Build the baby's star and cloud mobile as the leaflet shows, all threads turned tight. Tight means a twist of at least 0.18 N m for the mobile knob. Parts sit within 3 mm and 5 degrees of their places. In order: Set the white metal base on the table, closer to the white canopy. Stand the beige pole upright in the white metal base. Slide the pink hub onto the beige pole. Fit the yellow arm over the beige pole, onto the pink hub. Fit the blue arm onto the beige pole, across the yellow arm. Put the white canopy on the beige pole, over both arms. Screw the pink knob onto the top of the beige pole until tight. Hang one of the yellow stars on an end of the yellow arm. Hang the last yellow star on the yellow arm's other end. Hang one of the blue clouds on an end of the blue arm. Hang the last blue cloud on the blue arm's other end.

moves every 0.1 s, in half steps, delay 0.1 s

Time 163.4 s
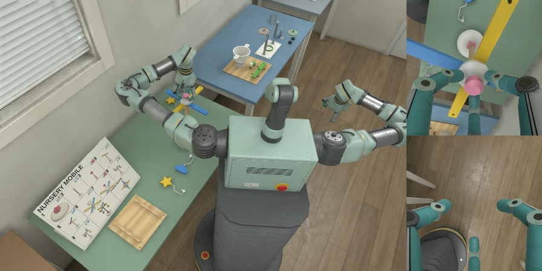C552 R659752490520591536569513429077t500454646i540523646m459524647e693700415 L475732497496600501418497444037t500526646i523487647m477487647e424685453

L501498498505404498500
L499498497503434499500
L499496497502464501500
hold
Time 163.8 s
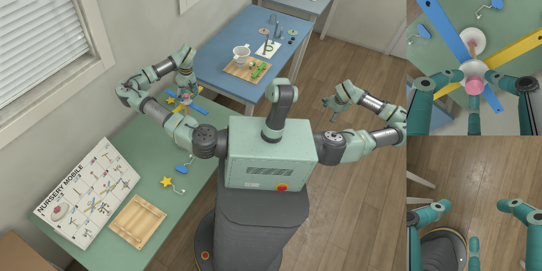C552 R659752490520591536569513429077t500454646i540523646m459524647e693700415 L475732497495600501444498417037t500526646i523487647m477487647e424687453

hold
hold
Lt500496500i496502500m504502500
Lt500489500i490506500m510506500
Lt500496499i494503498m505503498
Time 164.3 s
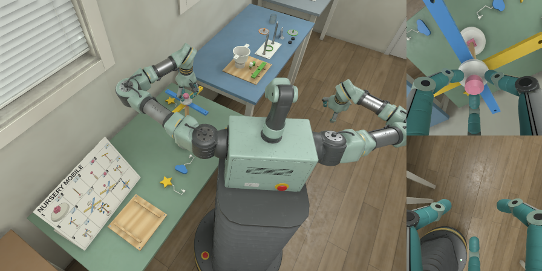C552 R659752490520591536569513429077t500454646i540523646m459524647e693700415 L475732497495600502444498417029t500522647i520489647m480489647e424687453

Lt500498500i498501500m502501500
Lt500496499i495503498m505503498
Lt500489497i488507495m512507495
L499498497t500485493i481511490m519511490
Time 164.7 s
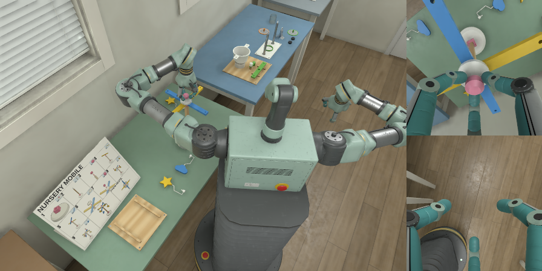C552 R659752490520591536569513429077t500454646i540523646m459524647e693700415 L475732497495600501444498417023t500519647i517490647m483491646e424687453

Lt500485492i480512488m519511489
L499498497501502498500i481511489
L499498497498520499500t500486493
L499496497498546499500
L501496498497578501500
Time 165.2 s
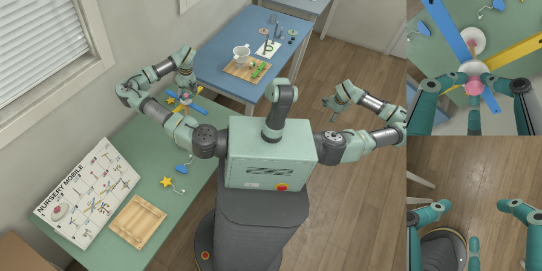C552 R659752490520591536569513429077t500454646i540523646m459524647e693700415 L475732497496600501439498421022t500518646i516490646m483491646e424686453

L501496498497604503500
L499496497495620502500
L499498497495628502500
L499498497495628502500
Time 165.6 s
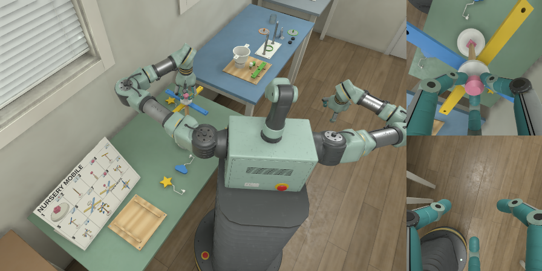C552 R659752490520591536569513429077t500454646i540523646m459524647e693700415 L475732497496600502402496479022t500518646i516490646m483491646e423684452

L499498497495628502500i482512489m519509490
L499496497495628502500
L499496497493628502500t500490496i488510493m513505494
L501498498495630502500
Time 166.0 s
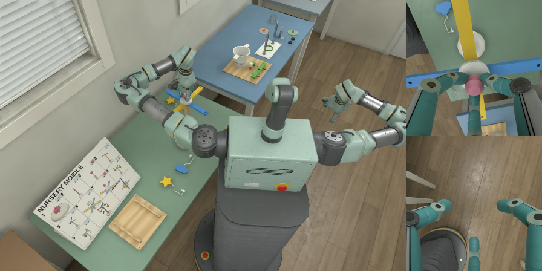C552 R659752490520591536569513429077t500454646i540523646m459524647e693700415 L475732497496600502411496545022t500518646i516490646m484491646e423681451

L501498498495630502500i487509493
L501498498495630502500e504476500
L499498497495628502500
L499498497495628502500
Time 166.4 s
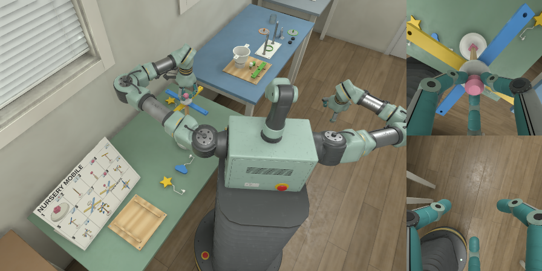C552 R659752490521591536569513429077t500454646i540523646m459524647e693700415 L476732497496600501468497595022t500519646i517491647m484491646e424677451

L499498497495628502500
L499498497495628502500
L499498497495628502500
L499498497495628502500
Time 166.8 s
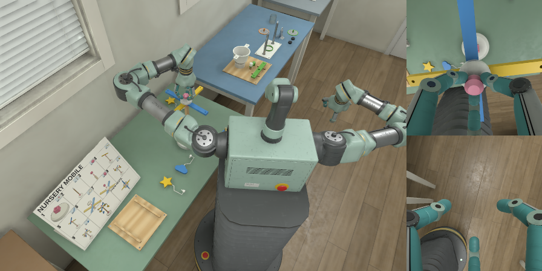C552 R659752490520591536569513429077t500454646i540523646m459524647e693700415 L475732497496600501542500591022t500519646i517491647m484491646e424675450

L501498498495630502500
L499498497495630502500
L499498497495628502500
L499498497495628502500
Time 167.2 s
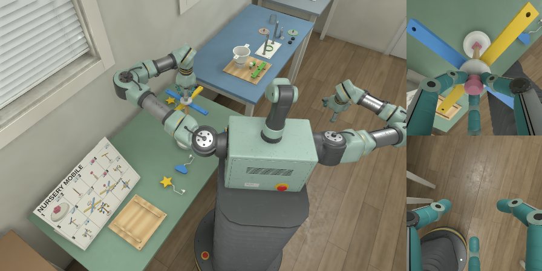C552 R659752490520591536569513429077t500454646i540523646m459524647e693700415 L476732497496600501594503535022t500519646i517491647m484491646e424673450

L499498497495628502500
L499498497495630502500e509480503
L499498497495628502500
L499498497495628502500
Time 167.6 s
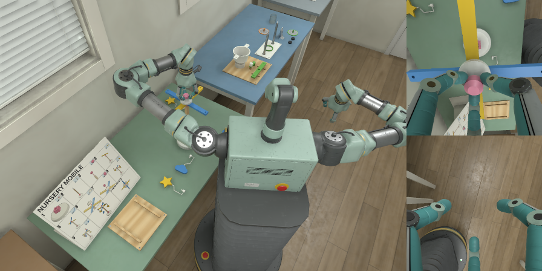C552 R659752490520591536569513429077t500454646i540523646m459524647e693700415 L475732497496600502592505460022t500519646i517490647m484491646e425670449

L499498497495628502500
L499498497495630502500
L499498497495626502500
L501498498495608502500
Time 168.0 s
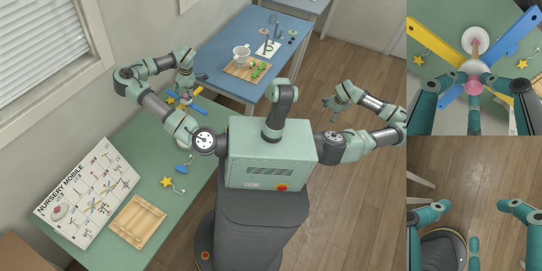C552 R659752490520591536569513429077t500454646i540523646m459524647e693700415 L475732497496600502538503408022t500519646i517490647m484490646e425668449

L501498498497584503500
L499498497497550501500
L499498497
hold
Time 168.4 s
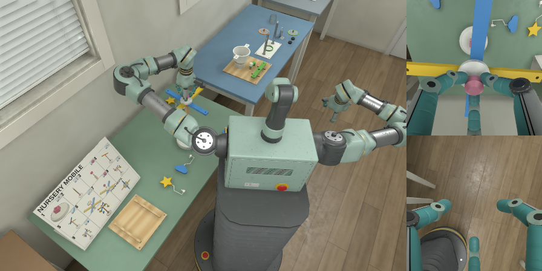C552 R659752490520591536569513429077t500454646i540523646m459524647e693700415 L476732497496600501492501400022t500519646i517490647m484490646e425667449

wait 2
Lt500495498i493505497m506503498
Lt500501500i499500500m501500500
Lt500502500i501499500m499499500
Lt500503500i502499500m498499500
Lt500503500i503498500m497498500
Lt500505500i505497500m495497500
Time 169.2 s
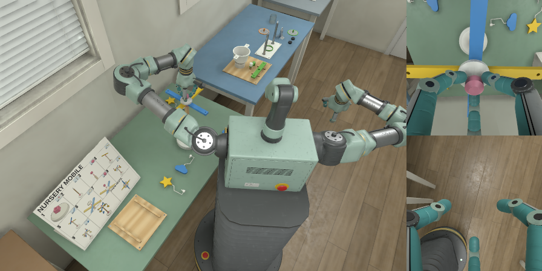C552 R659752490520591536569513429077t500454646i540523646m459524647e693700415 L475732497496600501492501400028t500522646i519489647m481489647e425667449

hold
Lt500503500
hold
Lt500501500
L499498497502490501500
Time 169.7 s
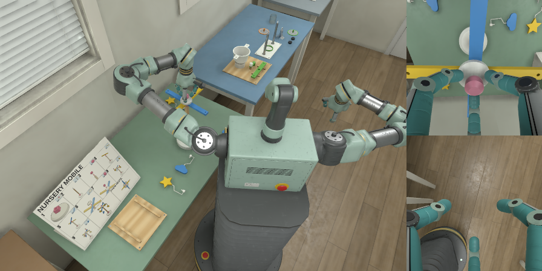C552 R659752490520591536569513429077t500454646i540523646m459524647e693700415 L476732497496600501492501400038t500526646i523486647m477487647e425667449

L499498497503468499500
L499498497503438499500
L499498497505406498500
L501498498505384498500e502506505
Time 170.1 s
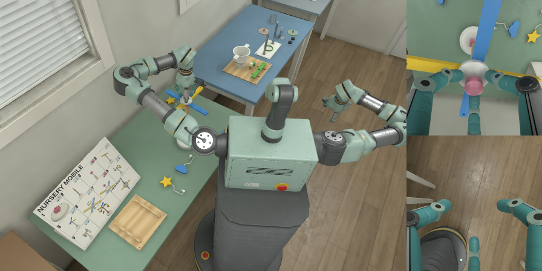C552 R659752490520591536569513429077t500454646i540523646m459524647e693700415 L475732497496600501522502403038t500527646i524486647m477487647e425668449

L501498498505374498500
L501498498505370498500
L499496497505370498500
L499496497507370498500
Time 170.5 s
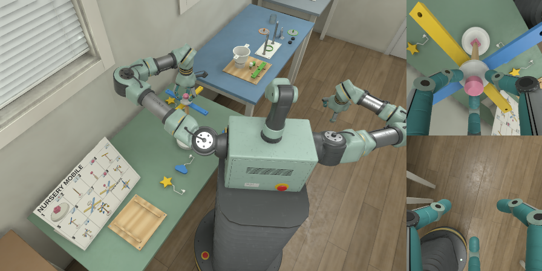C552 R659752490520591536569513429077t500454646i540523646m459524647e693700415 L476732497496600501584504445038t500527646i524486647m477487647e425670449

L499498497507370498500
L499498497507370498500
L499498497505370498500
L499498497505370498500
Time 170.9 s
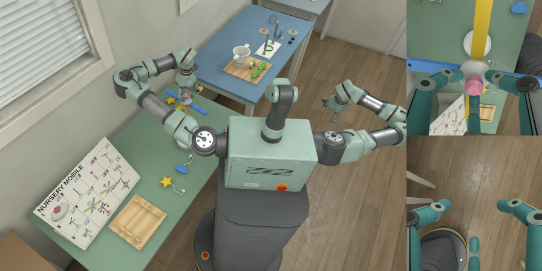C552 R659752490520591536569513429077t500454646i540523646m459524647e693700415 L475732497496600502598504520038t500527646i524486647m477487647e424672450

L501498498505368498500
L500498500507368498500
L499498497505370498500e502512507
L499498497505370498500
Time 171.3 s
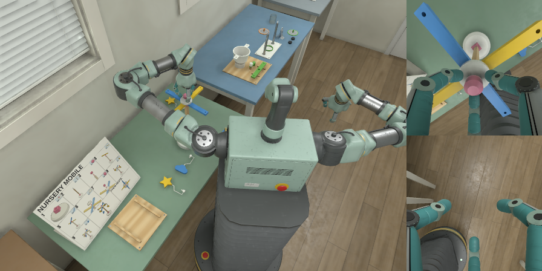C552 R659752490520591536569513429077t500454646i540523646m459524647e693700415 L476732497496600502555501584038t500527646i524486647m477487647e424675451

L499498497505370498500
L499498497507370498500
L499498497506370500500
L501498498505370498500
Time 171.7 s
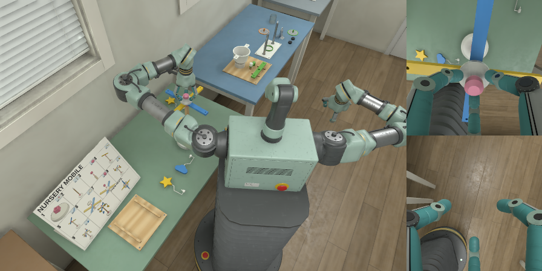C552 R659752490520591536569513429077t500454646i540523646m459524647e693700415 L475732497496600502480497598038t500527646i524486647m477487647e423678451

L501498498505370498500
L499498497505370498500e500512504
L499498497507370498500
L499498497505380498500
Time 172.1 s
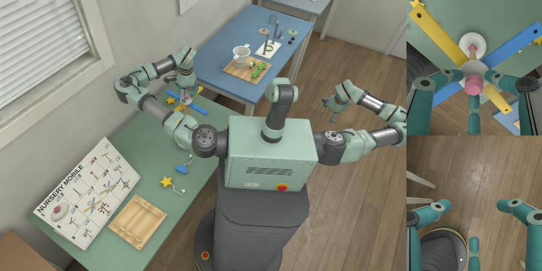C552 R659752490520591536569513429077t500454646i540523646m459524647e693700415 L475732497496600501417496556038t500527646i524486647m477487647e423680452

L499498497504402500500
L499498497503432499500
L499498497502464501500
hold
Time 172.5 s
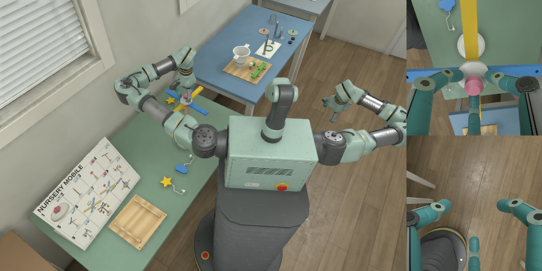C552 R659752490520591536569513429077t500454646i540523646m459524647e693700415 L475732497495600501401495512038t500527646i524486647m477487647e423682452

hold
L501496498
hold
Lt500492500i492505500m508504500
Lt500496500i496502499m503502499
Lt500491496i487508494m513507494
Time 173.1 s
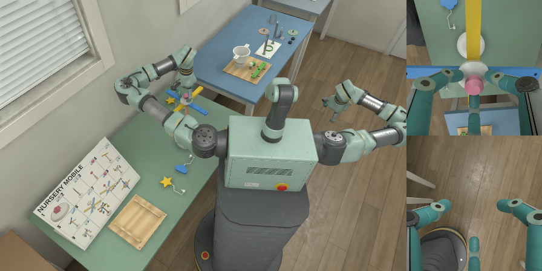C552 R659752490520591536569513429077t500454646i540523646m459524647e693700415 L475732497495600501401495510031t500523647i521488647m480488647e424682452

Lt500495500i495503500m505503500
Lt500500501i499500500m500500501
Lt500492497i489506495m510506495
Lt500483491i478512486m521513486
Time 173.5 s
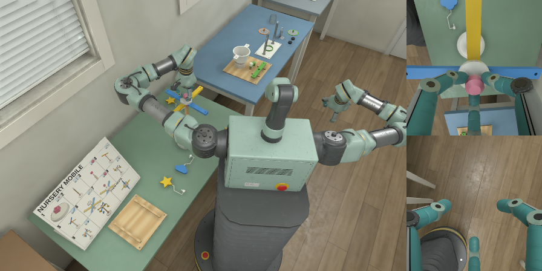C552 R659752490520591536569513429077t500454646i540523646m459524647e693700415 L475732497495600502401495511024t500520647i517490646m483490646e424682452

Lt500478487i474515481m526516481
L499498497500512500500t500479488i475515482m525515482
L499496497498532499500t500480489i476514484
L500496496497564501500
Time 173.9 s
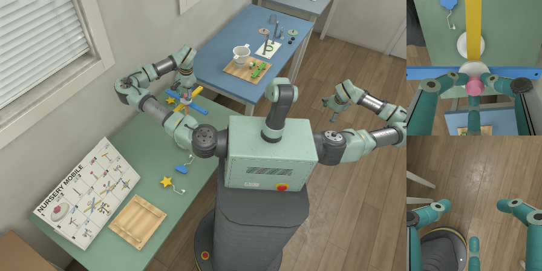C552 R659752490520591536569513429077t500454646i540523646m459524647e693700415 L475732497495600501402495517021t500519645i515491645m484490645e423682452

L501496498496596500500
L501496498496618500500
L501496498495628502500
L499496497495632502500
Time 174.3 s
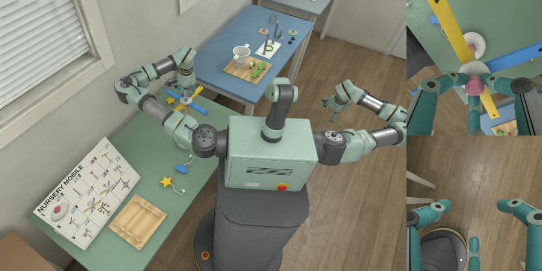C552 R659752490521591536569513429077t500454646i540523646m459524647e693700415 L475732497496600501424496565021t500519645i515491645m484490645e423680451

L499498497495632502500
L501496498493634502500
L501496498493632502500
L501496498495634502500e506476500
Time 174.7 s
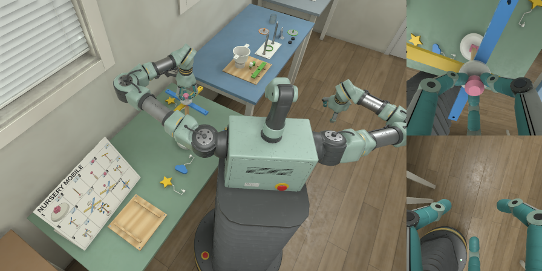C552 R659752490521591536569513429077t500454646i540523646m459524647e693700415 L475732497496600501493498600021t500519645i515491645m484490645e424677451

L499498497495632502500
L499496497495634502500
L499496497495632502500
L499496497495634502500
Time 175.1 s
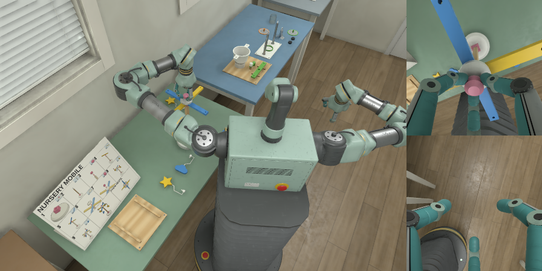C552 R659752490520591536569513429077t500454646i540523646m459524647e693700415 L476732497496600502567502575021t500518645i515490645m484490645e424674450

L499498497495634502500t500481490i476515483m524516483
L500498496494634504500
L499496497494632504500
L499496497495620502500
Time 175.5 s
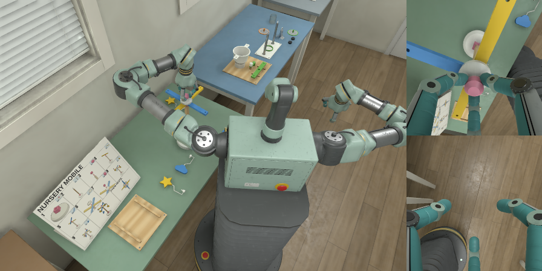C552 R659752490520591536569513429077t500454646i540523646m459524647e693700415 L476732497496600502600504504021t500518645i515490645m484490645e424672450

L499496497495600502500
L499498497497576501500i478518483m527514482
L501498498499554502500t500484492i482519486m524509486
L501498498499540502500t500487494i487519489m521505489
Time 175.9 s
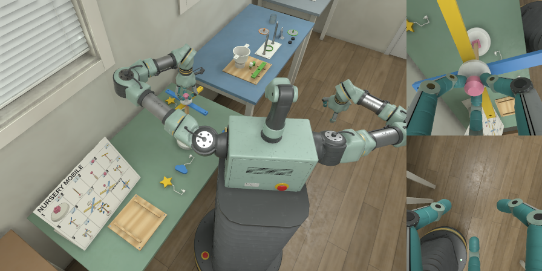C552 R659752490520591536569513429077t500454646i540523646m459524647e693700415 L475733497496600501586504449020t500518645i512486645m482495645e425671450

L501500498499532502500t500485492i485521487m524505487
L499500497497532501500t500482490i483523484m527506484
L499502497497532501500t500481490i482524483m529506483
L499502497498532499500i482525483m529505483
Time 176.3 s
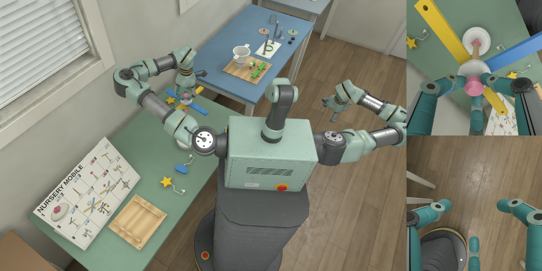C552 R659752490520591536569513429077t500454646i540523646m459524647e693700415 L475733497496600501574504433020t500518645i512487645m483495645e425670450

L499502497500532500500i483526483e504492501
L499502497500532500500t499481490m529504484
L499502497499532502500
L501502498497532501500t499481490i483527483m529503484
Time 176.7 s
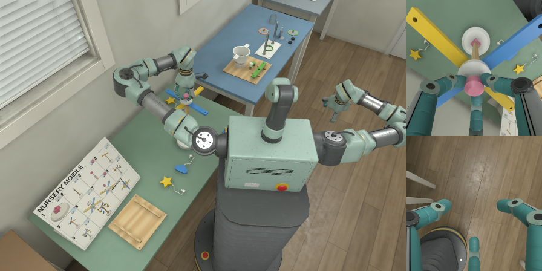C552 R659752490520591536569513429077t500454646i540523646m459524647e693700415 L475733497496600502560504420020t500518645i513487645m483495644e425669449

L501502498497532501500
L499502497497526501500t499481490i484528483m529503484
hold
Lt499481490i484529482m530502484
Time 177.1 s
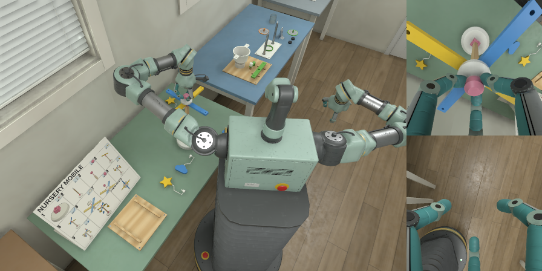C552 R659752490520591536569513429077t500454646i540523646m459524647e693700415 L476733497496600501546503411020t500519645i513487645m484495644e425668449

hold
L499502497500502500500t499480490i484530482m529501484
hold
Lt500490495i488512492m514504493
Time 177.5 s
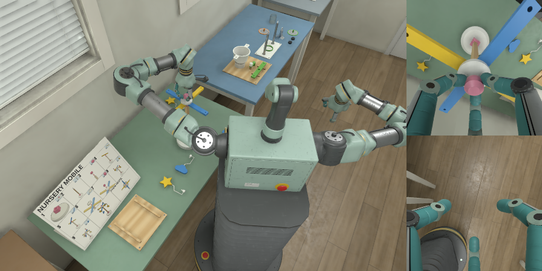C552 R659752490520591536569513429077t500454646i540523646m459524647e693700415 L475733497496600501545503411020t500519645i515489645m486492644e425668449

Lt500499500i498499500m498503500
Lt500501500i500498500m497502500
Lt500502500i502499500m497500500
Lt500503500i503499500m497499500
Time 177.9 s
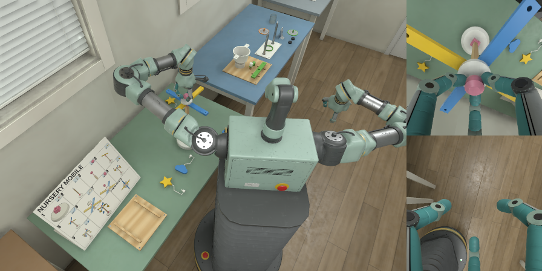C552 R659752490520591536569513429077t500454646i540523646m459524647e693700415 L475733497496600501544503410025t500521646i516486646m482493645e425668449

hold
Li503499500m497498500
Lm498498500
Lt500502500i503500501m498497501
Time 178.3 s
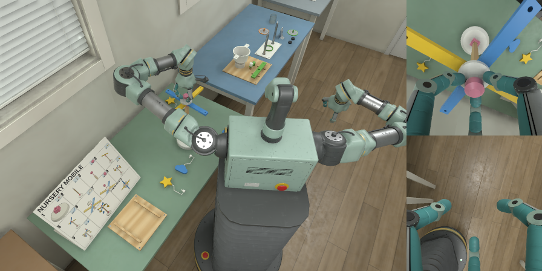C552 R659752490520591536569513429077t500454646i540523646m459524647e693700415 L475733497496600501544503410033t500524646i520486646m479489645e425668449

Li503501501m498497501
Lt500503501i503501501
Lm498498501
Li502500501
Li501500500
Li501500500
hold
R496490500500498500500t500505501i496498501m507496500 L501492498t500504500i504498500m496497500
R488478504500494500500m509495500 L501482498
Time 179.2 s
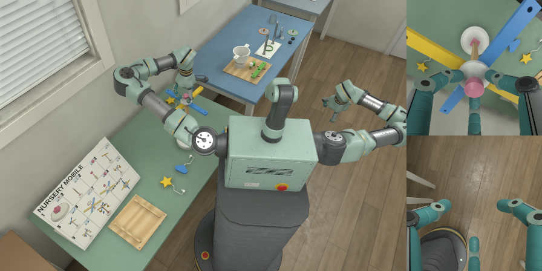C552 R659751490520591536569513429076t500454646i540523646m460523647e693700415 L475733497496600501544503410039t500528647i524486647m476487647e425668449

R468460512499486497500t500505500i496498500m505497499 L503464499
R445444520499476497500t500505500i495498500m504498500 L505446498502500501500
R424436527498466495500t500505500i495498500m502499500 L517436500506500500500
R409438532498460495500t500504499i496497499m505497499 L535438504515500499500
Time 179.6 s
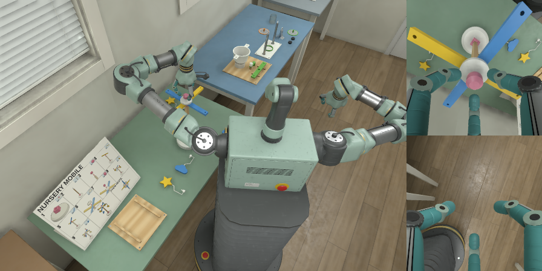C552 R651744493517591538578511438062t500461647i534520647m467519647e691698422 L477726497495600503544504410046t500531647i526485647m473485647e426665449

R402442534498456493500t500502500i498499500m501499500 L556454510525500496500
R398446532498456493500i499499500 L575474515536502496500
R397448530498456493500 L594494518538502495500
R399446524498456493500 L607508521537502492500
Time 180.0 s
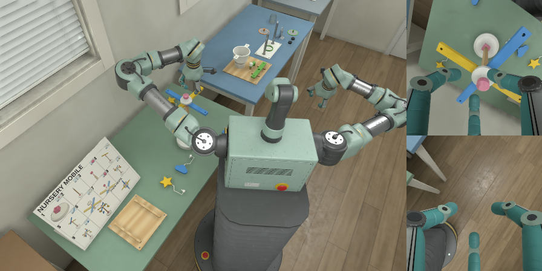C552 R633734499511591540592507460057t500463647i532519646m468518647e684694437 L488720500497598520544520412046t500531647i527485647m473484647e430662452

R411450520500462496500 L614510521532502488500
R431460513500472496500 L613504519526504486500
R457474505501484498500 L598494513522504487500
R478486501 L573486506517502489500
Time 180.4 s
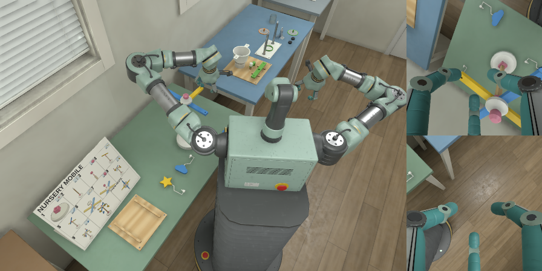C552 R620727503506591541598504478057t500463647i532518646m468518647e678689446 L508721505503593537544532416046t500531647i527485647m473484647e439661462

L544486502511502493500
R499494497500498500500 L520490499
L507494498503500499500
hold
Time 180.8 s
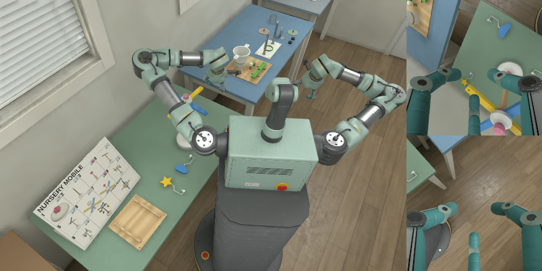C552 R619727503505591542598504480057t500463647i532518646m468518647e677688447 L514720505506591541545534418046t500531647i527485647m473484647e442661464

hold
hold
L499498497 B497501504
B490505515
B479509532
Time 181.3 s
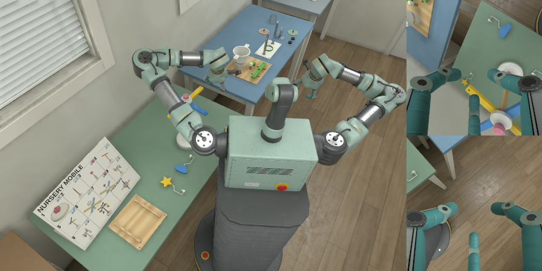C552 R619727503505591541598504481057t500463647i532518646m468518647e675688447 L513720505506591541546534418046t500531647i527485647m473484647e440661460

B468513548
B460516560
B455519567
B453519570
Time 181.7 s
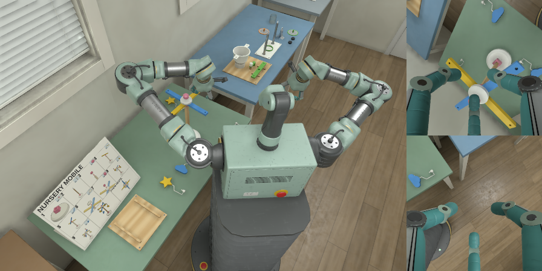C552 R593726497498591542600504495057t500463647i532518646m468518647e656688452 L488720483500591542557535426046t500531647i527485647m473484647e421661425

B455518567
B460516560
B469513548
B479508533
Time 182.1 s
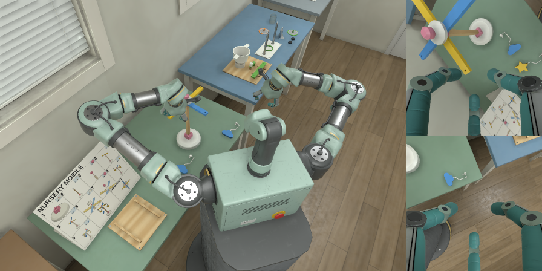C552 R563726485491591541599503514057t500463647i532518646m468518647e635688453 L463719451492591541570535438046t500531647i527485647m473484647e409661386

R504502506 B490504516
B496505511
B495512519
B489521536
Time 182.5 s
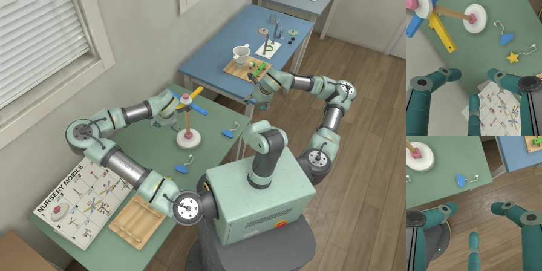C552 R555727482488591540598504520057t500463647i532518646m468518647e628689454 L457720443489591540573535442046t500531647i527485647m473484647e406661375

B483530551
B478536563
B476540569
B476541570
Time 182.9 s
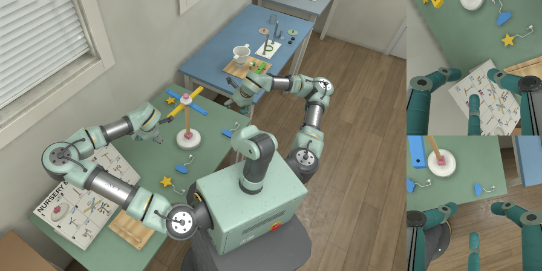C552 R523726471482591538594504535057t500463647i532518646m468518647e597688455 L432720417483591538582534454046t500531647i527485647m473484647e392661337

B477538567
B480533559
B484526548
B490518533
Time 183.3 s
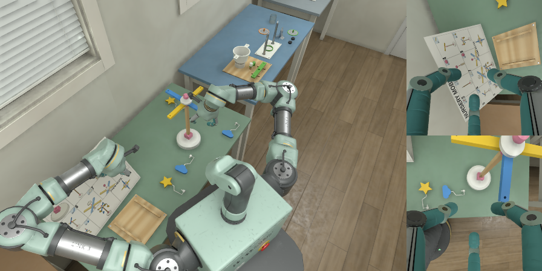C552 R486726450475591534585503553057t500463647i532518646m468518647e568688450 L408720378476591535589534472046t500531647i527485647m473484647e386661300

B495509516
hold
hold
hold
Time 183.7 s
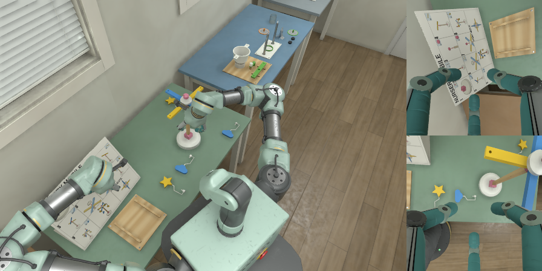C552 R482727447474591533583503556057t500463647i532518646m468518647e563689449 L406720373475591534590534474046t500531647i527485647m473484647e385661294

hold
hold
hold
hold
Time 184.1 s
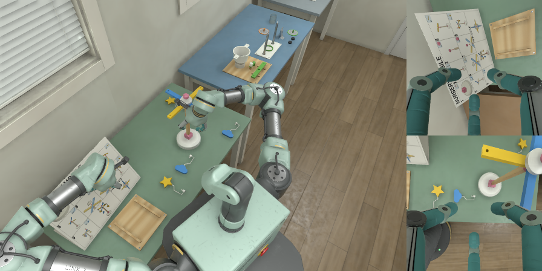C552 R482727447474591533583504556057t500463647i532518646m468518647e563688449 L406720373475591534590535474046t500531647i527485647m473484647e385661293

hold
hold
hold
hold
